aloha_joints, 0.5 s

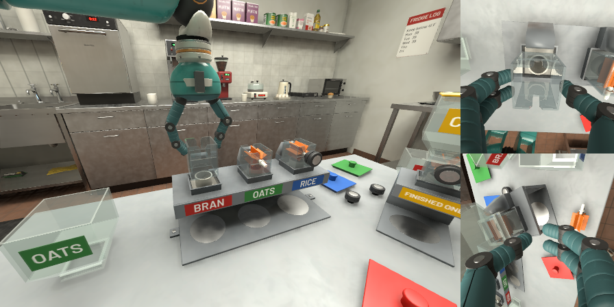R joints 28 113 -47 95 -45 40 -43, 411 -553 234, 45 20 -87, -80 -34 -49, 12, tips 0 -15 145, 12 14 146, -12 15 147. L joints 90 34 -68 74 -92 92 -12, 523 61 228, 0 0 -100, 34 -94 0, 53, tips 0 35 145, 12 -35 146, -12 -35 146. Torso joints 488. Base. Head 0 23. Camera 201 0 342, 92 0 -39, 0 -100 0
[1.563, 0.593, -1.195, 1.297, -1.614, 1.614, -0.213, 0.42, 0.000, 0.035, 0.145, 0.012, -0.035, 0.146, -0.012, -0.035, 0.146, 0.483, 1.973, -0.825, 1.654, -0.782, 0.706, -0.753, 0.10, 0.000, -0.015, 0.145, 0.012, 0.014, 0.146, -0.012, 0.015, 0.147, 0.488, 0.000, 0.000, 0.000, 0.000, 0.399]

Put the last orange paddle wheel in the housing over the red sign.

[1.563, 0.593, -1.195, 1.297, -1.614, 1.614, -0.213, 0.30, 0.000, 0.018, 0.141, 0.012, -0.020, 0.144, -0.012, -0.021, 0.144, 0.394, 1.822, -0.864, 1.790, -1.316, 0.636, -0.234, 0.10, 0.000, -0.016, 0.146, 0.012, 0.015, 0.146, -0.012, 0.014, 0.147, 0.488, 0.000, 0.000, 0.000, 0.000, 0.399]
